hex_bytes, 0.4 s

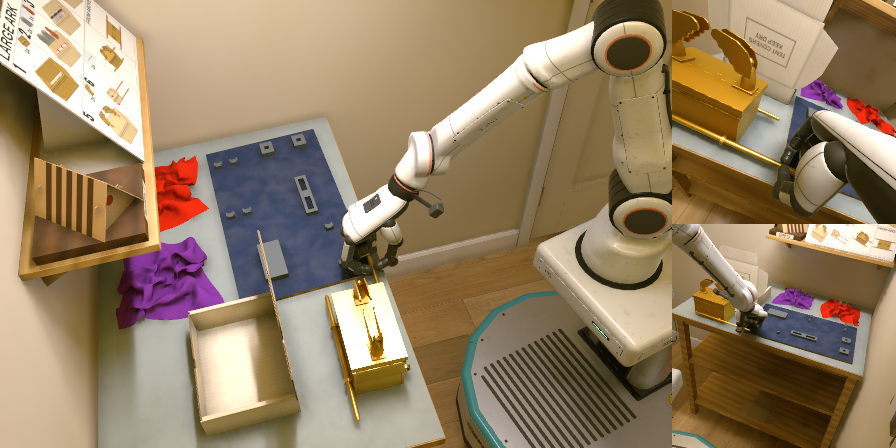R 8 1119 829, 5 98 -20, -99 2 -16, 0, tips 24 55 155, 26 77 157, 10 64 89, -14 62 80, -31 59 72. Camera 1136, -5 76 65, 100 6 0

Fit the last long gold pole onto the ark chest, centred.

84A80380B800800800FFF800800800800800800800800800800800800800800800
